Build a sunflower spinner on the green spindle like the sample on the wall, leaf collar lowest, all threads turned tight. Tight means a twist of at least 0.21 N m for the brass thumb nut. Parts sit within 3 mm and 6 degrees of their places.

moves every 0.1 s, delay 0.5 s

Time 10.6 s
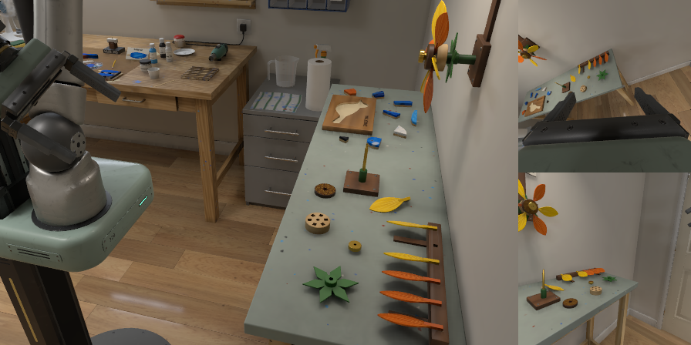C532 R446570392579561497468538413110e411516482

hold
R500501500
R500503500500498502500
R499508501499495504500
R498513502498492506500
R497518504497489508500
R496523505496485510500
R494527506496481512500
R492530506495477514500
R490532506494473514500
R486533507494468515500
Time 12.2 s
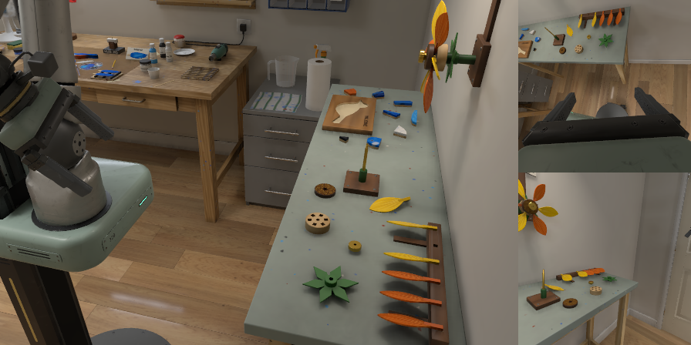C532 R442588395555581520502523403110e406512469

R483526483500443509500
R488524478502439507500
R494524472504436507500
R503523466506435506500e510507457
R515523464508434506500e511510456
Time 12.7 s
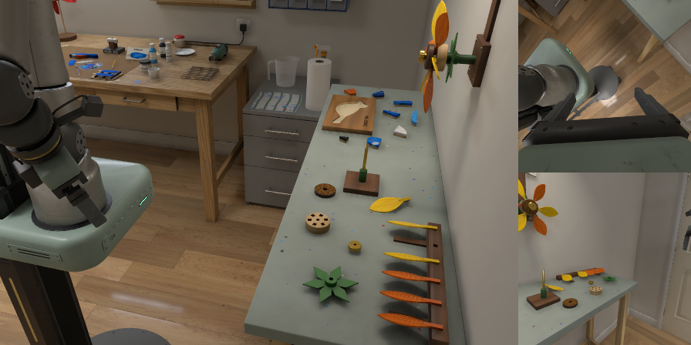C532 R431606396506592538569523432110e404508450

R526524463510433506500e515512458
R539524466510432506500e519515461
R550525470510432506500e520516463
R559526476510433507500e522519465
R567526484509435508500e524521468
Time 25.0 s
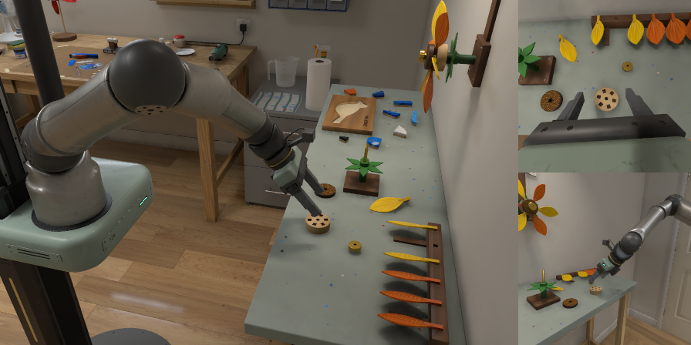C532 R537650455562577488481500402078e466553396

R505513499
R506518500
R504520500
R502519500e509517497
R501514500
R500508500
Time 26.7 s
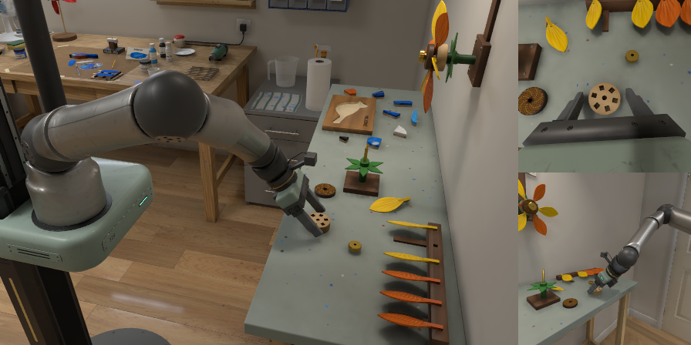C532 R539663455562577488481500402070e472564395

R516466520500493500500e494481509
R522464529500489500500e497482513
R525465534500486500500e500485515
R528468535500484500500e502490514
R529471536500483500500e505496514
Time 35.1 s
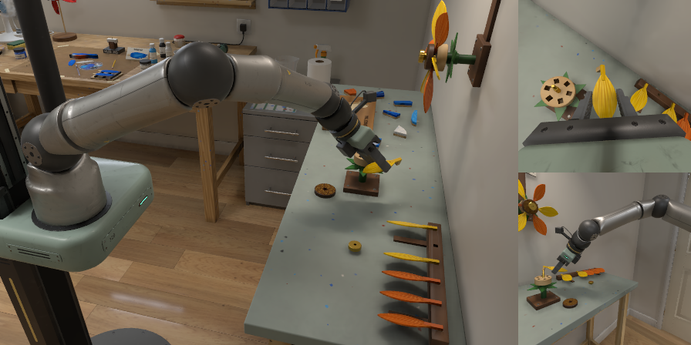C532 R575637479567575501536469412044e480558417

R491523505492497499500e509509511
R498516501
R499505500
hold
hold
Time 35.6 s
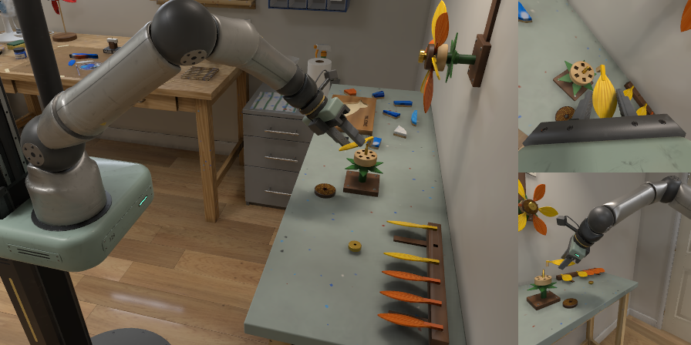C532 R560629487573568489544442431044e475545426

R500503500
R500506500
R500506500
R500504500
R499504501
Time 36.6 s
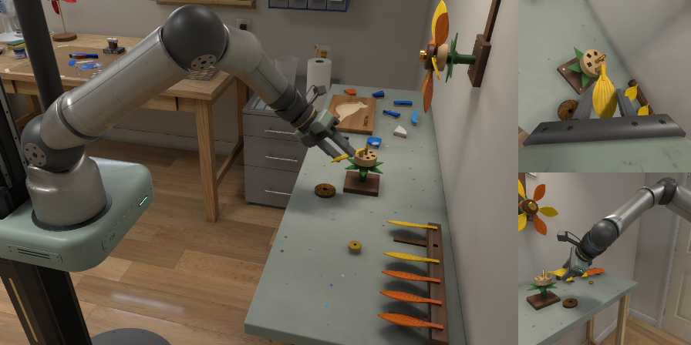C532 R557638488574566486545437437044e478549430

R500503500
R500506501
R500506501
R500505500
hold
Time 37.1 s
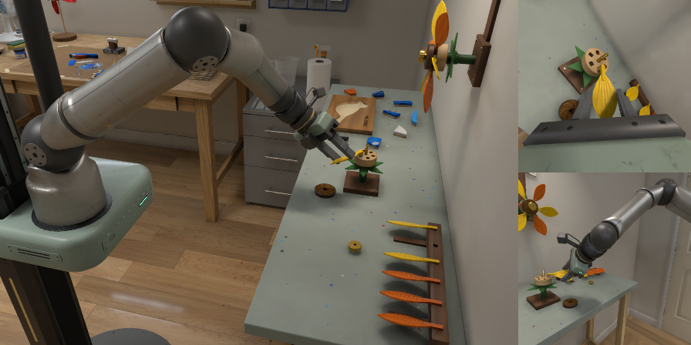C532 R557639488574566486545437437044e478550430

hold
hold
R500500500500500500519
hold
hold
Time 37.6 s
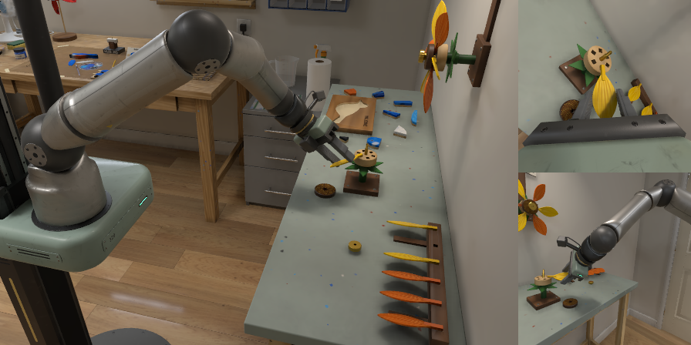C532 R557642488574566486545437437044e479551430

hold
R499495503
R496486510
R497474507502503499500e492488501
R502462494506507499500e485483491
R510465473509510499500e482483480
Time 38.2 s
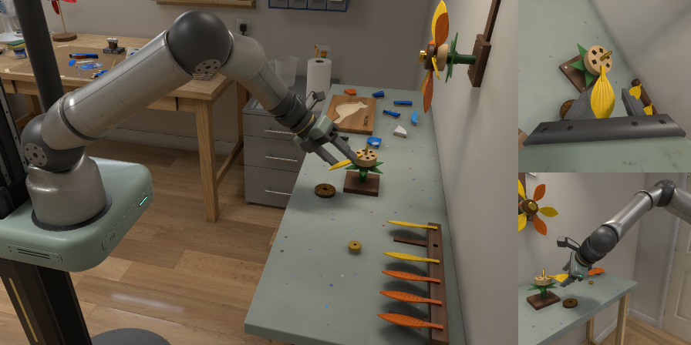C532 R557642488574566486545437437063e479551430

R517480454511512499500e485491471
R522495442513514499500e490500466
R523503438514515499500e492506465
R522507439514516498500e494510467
R522509439514517498500e496513468
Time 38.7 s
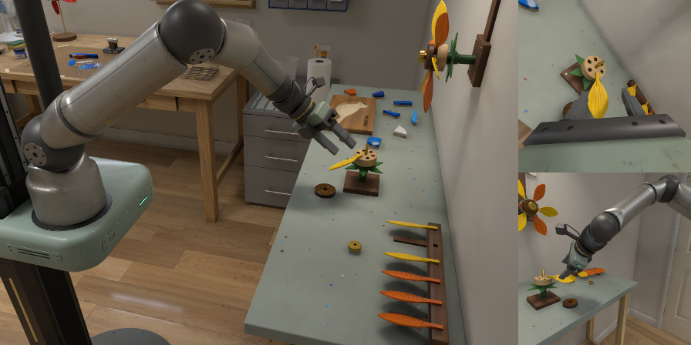C532 R556631489573566485541439432063e475546430

R522512440515516498500e497516469
R522514440515516498500e498518471
R521516441514516498500e499521473
R521518442514515499500e500524475
R521522443513514499500e502528476
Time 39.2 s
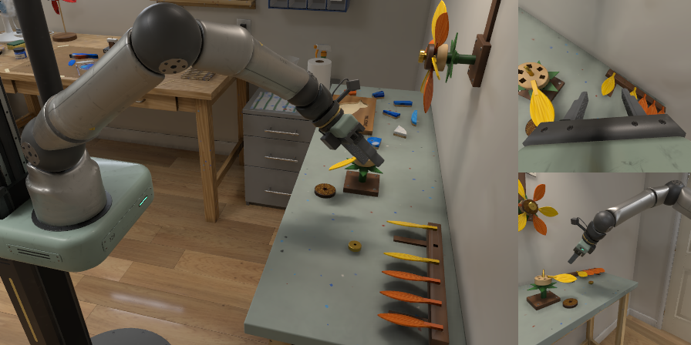C532 R568627459571569482518458411063e470546412

R520526444511513498500e503530479
R516528453508510498500e504528484
R511528468506507499500e505526489
R507521484504504500500
R503510494
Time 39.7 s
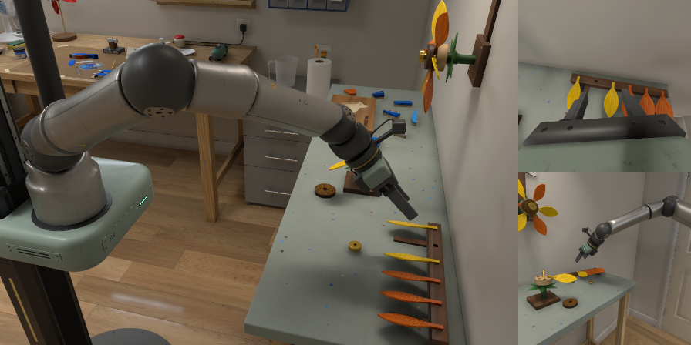C532 R580636426567572481488485402063e469557396

hold
hold
hold
R501505499500500499460
R503510498500500499460
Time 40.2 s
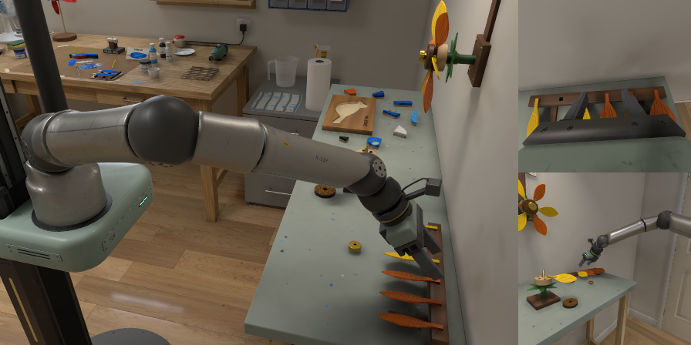C532 R588650405564574481472500404063e471571389

R504514498500500500475
R504514499
R502512499
R500508500
R500504500
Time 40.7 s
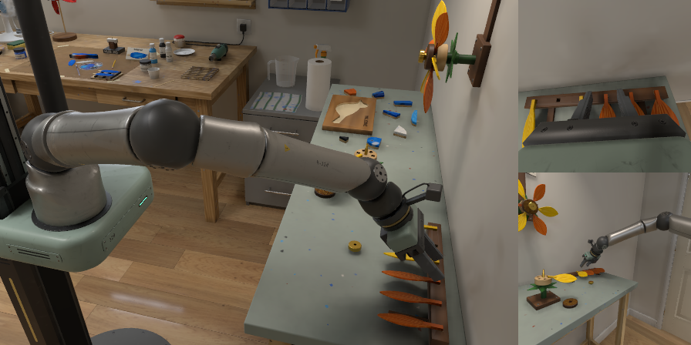C532 R588652404565574481471500404030e472572389

hold
hold
hold
R500500500500500500480
hold
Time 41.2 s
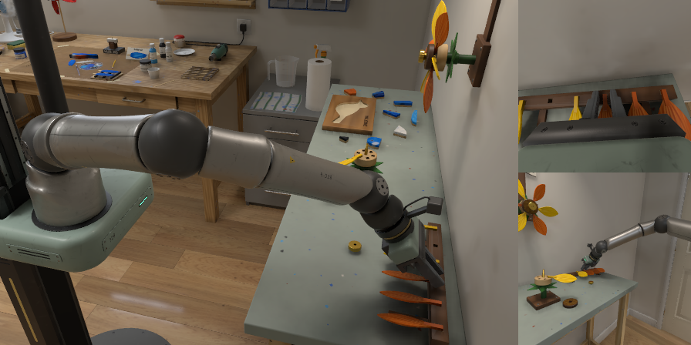C532 R589657404565574481472500404020e474576389

hold
hold
R500491500e498496499
R500475500e495488499
R498463509e494479503
R494461526500501500500e496475510
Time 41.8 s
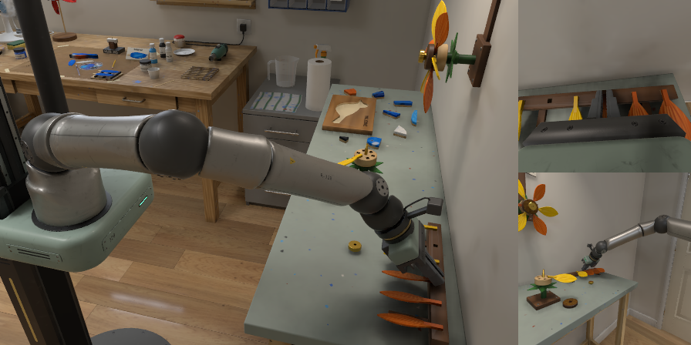C532 R590658404565574481472500404007e474576389

R491465541500502501500e499475516
R489471549500502501500e502476521
R488475554500502500500e504478524
R488478555500502500500e505481526
R488479555500503501500e507484527
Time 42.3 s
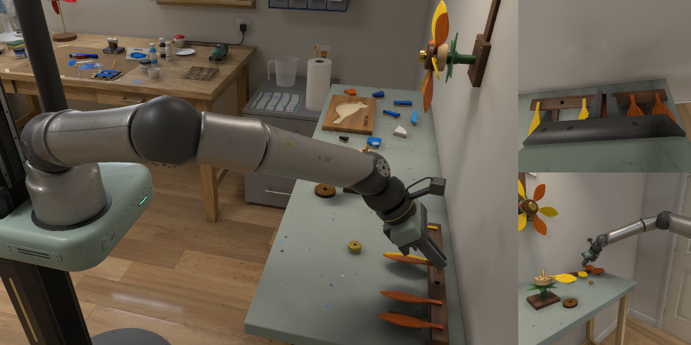C532 R589646407565574481471500404007e472571389

R488480556500503501500e508486529
R488482556500503500500e508488531
R488484557500503500500e508491532
R488486558e509494533
R487488558500502501500e510497535
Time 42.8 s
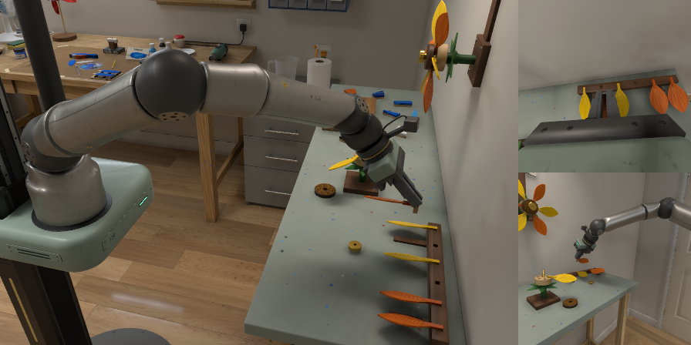C532 R582631435564574478468500405007e473558401

R487492558500503501500e511500537
R488497559500503500500e511503539
R488507556500502500500e512509539
R488519552500502500500e514516537
R491528540
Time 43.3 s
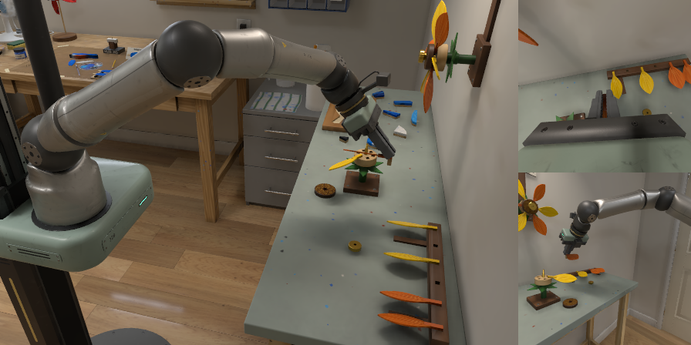C532 R575622466562574475463500407007e477552418

R495532523500501500500
R498525509
hold
R500502500
hold
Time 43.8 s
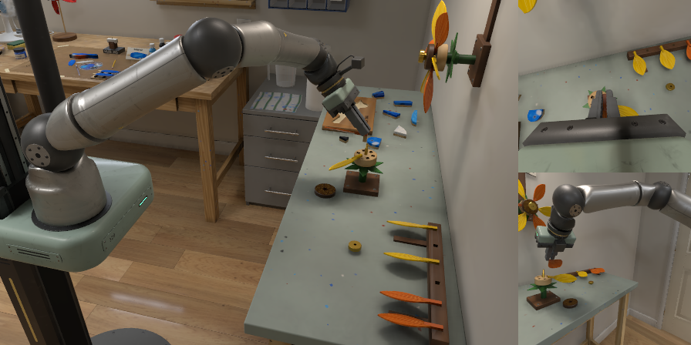C532 R568626497560575472459500409007e483556439

hold
hold
R500502500500502500500
R500505500500504500500
R500508500
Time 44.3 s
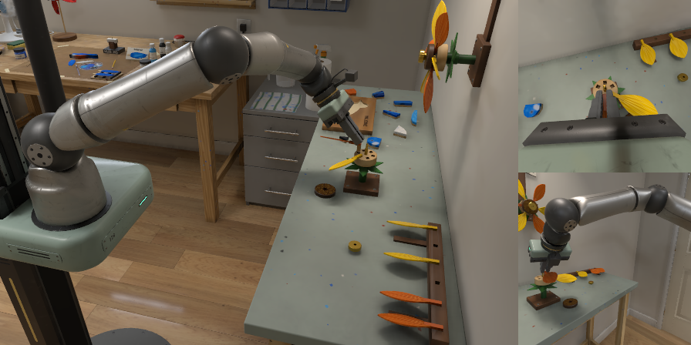C532 R567634501560575472458500409007e486561445

R500509500
R500510500
R500510501500499500500
R500506500500493500500e500501489
R499502498500486500500e498496479
R499500496501479500500
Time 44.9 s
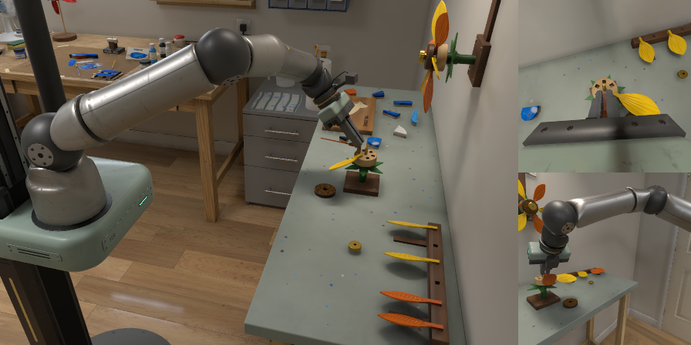C532 R568636500559575470455500411007e487562446

R500500496501474500500
R500500496500473500500e491493463
R500500496500473500500e492498464
R500500496500472500500e492499465
R501500495500472500500e492501467
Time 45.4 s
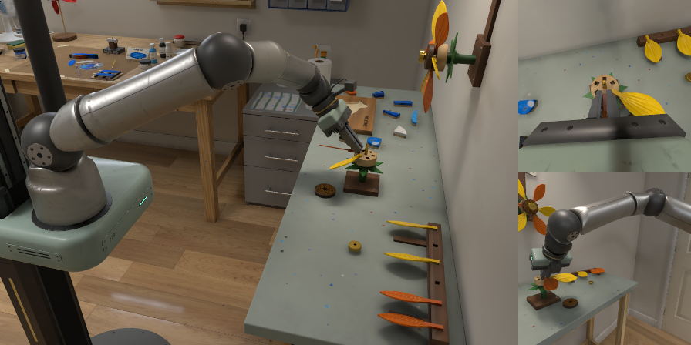C532 R567640500562575476465500406007e487563442

R501500496500472501500e493505470
R502500497500473501500
R502500497501477500500
R501500498501482500500
R501500499500490500500
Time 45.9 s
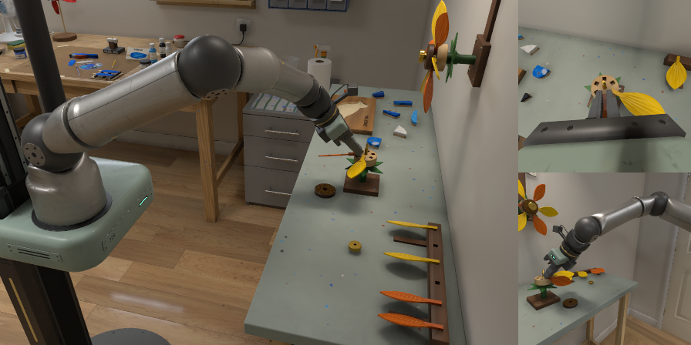C532 R567640498566575510515500401007e483559423

hold
hold
hold
R500500500500500500513
hold
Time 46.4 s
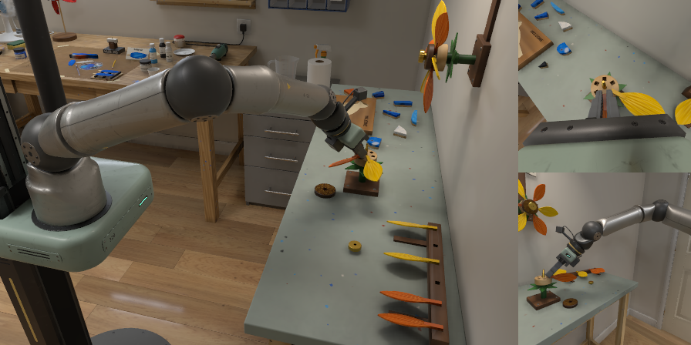C532 R568640496554575538557501418007e481564410

hold
hold
R500498499
R501487498500501500500
R503475495500504500500
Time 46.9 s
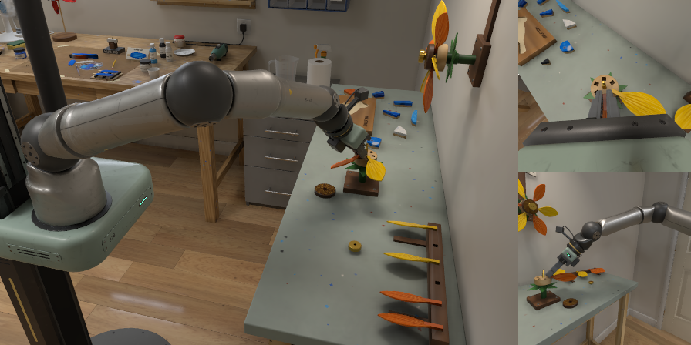C532 R568640496553575539559501419015e481565409

R514472478500511499500e491484499
R526479459500518499500e492488498
R533495448500523500500e497493502
R535511447500526500500e504500507
R535521447499528499500e509507510
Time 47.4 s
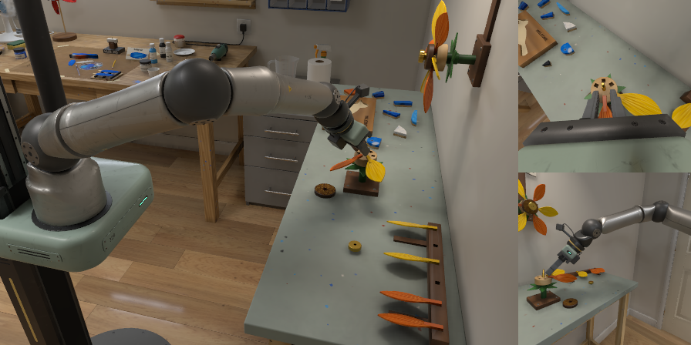C532 R568636496554575539558501418020e480564409

R533527447499529499500e513515512
R531531450500528499500e516522513
R530536453500525499500e518528513
R525541459499521499500e518533512
R519542468499516499500e516534510
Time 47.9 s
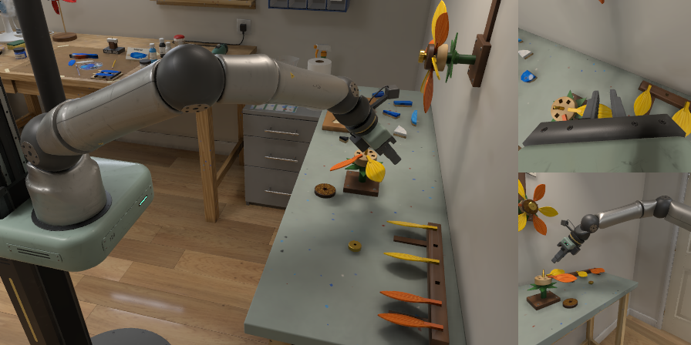C532 R584632472565575515522500402020e478559410

R511530483500509499500
R504516495
hold
R499502500
hold
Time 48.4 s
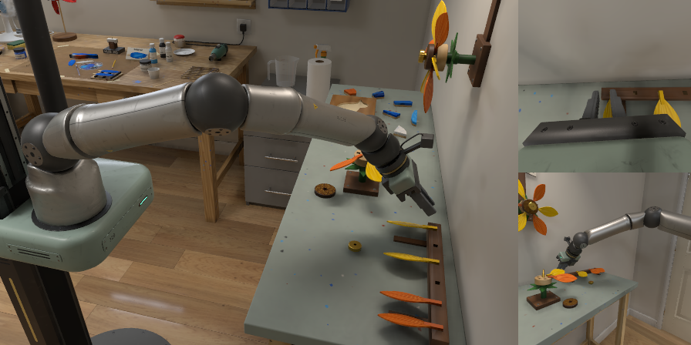C532 R600651447566574484476500403020e486572416

hold
R500500500500500500480
hold
hold
hold
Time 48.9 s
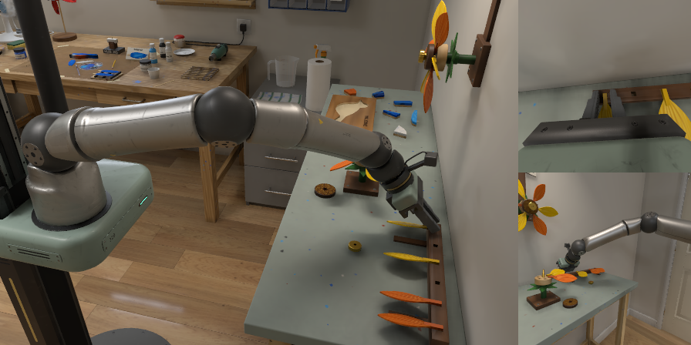C532 R601658444565573481472500404020e489578418

R500498500
R500486500
R500471501
R496460507e493478501
R490458516500501501500e492475503
R484461526500502501500e492474509
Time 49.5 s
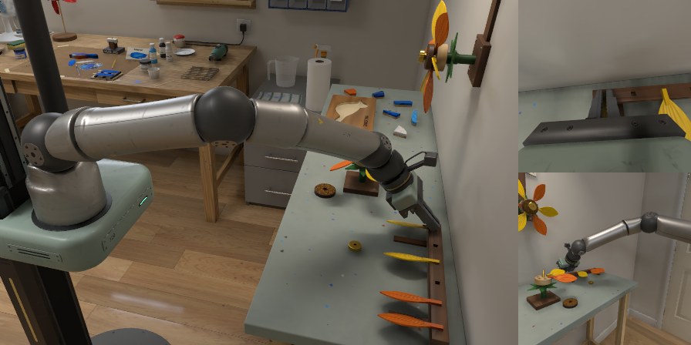C532 R601657444565573481472500404007e489578418

R481466534500502500500e493475514
R478471538500503500500e493477516
R477473538500503501500
R477477540500503501500
R476479541500503500500
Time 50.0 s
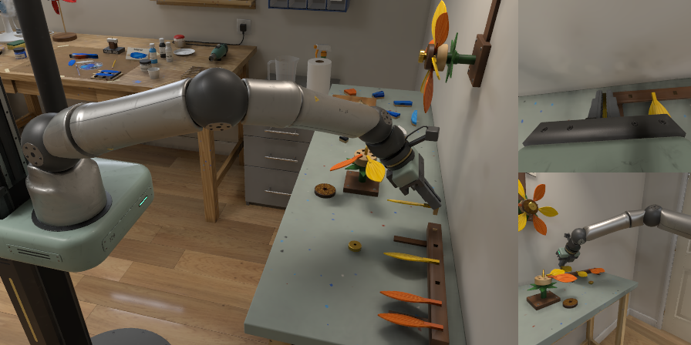C532 R599642447565573480471500404007e486569418

R475482542500503500500
R474486543500504501500e498491523
R474493544500503501500
R475501543500503500500
R477516539500503500500
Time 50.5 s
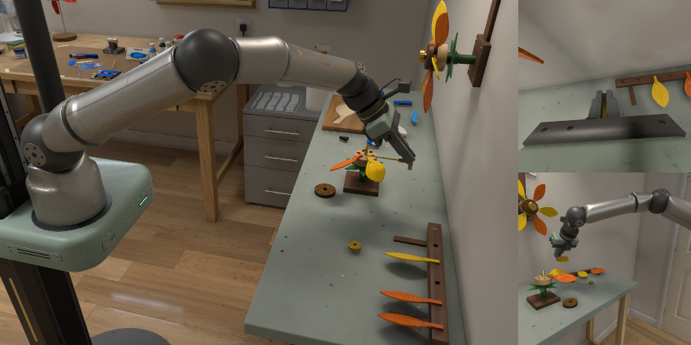C532 R587626468564574477466500406007e482556427

R481530531500502501500
R489533519e510516513
R496527508500501500500
R499517502
hold
